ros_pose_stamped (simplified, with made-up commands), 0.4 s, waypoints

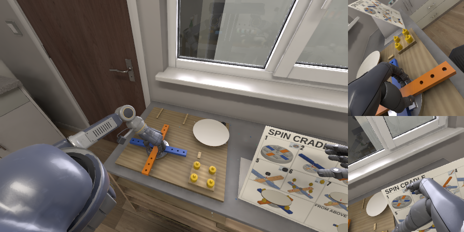R 440 -203 338, 21 77 -60, 92 -36 -14, 96, tips 15 -12 123, 21 106 124, 4 106 125, -13 107 122, -28 104 102. L 389 307 63, 0 0 -100, -28 96 0, 24, tips 15 -26 124, 24 -64 126, 6 -65 125, -10 -43 56, -22 -42 51. Base. Head 29 43. Camera 105 41 644, 64 36 -68, 49 -87 0
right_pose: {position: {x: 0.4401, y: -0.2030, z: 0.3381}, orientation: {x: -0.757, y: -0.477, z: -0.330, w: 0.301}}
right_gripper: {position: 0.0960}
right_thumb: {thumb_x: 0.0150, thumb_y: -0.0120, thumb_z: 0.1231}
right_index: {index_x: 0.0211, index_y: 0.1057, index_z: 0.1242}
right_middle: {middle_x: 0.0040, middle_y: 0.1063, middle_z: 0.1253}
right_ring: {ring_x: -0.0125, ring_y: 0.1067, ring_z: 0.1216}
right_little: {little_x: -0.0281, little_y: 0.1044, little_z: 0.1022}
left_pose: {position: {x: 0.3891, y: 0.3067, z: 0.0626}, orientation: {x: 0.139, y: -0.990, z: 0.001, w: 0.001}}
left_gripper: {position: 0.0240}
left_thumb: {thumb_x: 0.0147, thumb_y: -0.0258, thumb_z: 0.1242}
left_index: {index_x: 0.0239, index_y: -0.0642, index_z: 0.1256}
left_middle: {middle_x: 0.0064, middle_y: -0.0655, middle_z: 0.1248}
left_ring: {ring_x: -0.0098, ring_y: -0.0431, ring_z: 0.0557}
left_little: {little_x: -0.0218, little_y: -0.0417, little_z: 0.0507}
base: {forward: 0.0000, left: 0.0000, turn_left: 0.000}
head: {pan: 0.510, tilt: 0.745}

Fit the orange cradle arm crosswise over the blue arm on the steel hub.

right_pose: {position: {x: 0.4401, y: -0.2032, z: 0.3381}, orientation: {x: -0.757, y: -0.477, z: -0.330, w: 0.300}}
left_pose: {position: {x: 0.3891, y: 0.3067, z: 0.0588}, orientation: {x: 0.139, y: -0.990, z: 0.001, w: 0.001}}
left_gripper: {position: 0.0090}
left_thumb: {thumb_x: 0.0181, thumb_y: -0.0569, thumb_z: 0.1122}
left_index: {index_x: 0.0210, index_y: -0.0445, index_z: 0.1185}
left_middle: {middle_x: 0.0053, middle_y: -0.0522, middle_z: 0.1189}
left_ring: {ring_x: -0.0099, ring_y: -0.0425, ring_z: 0.0557}
left_little: {little_x: -0.0214, little_y: -0.0417, little_z: 0.0507}
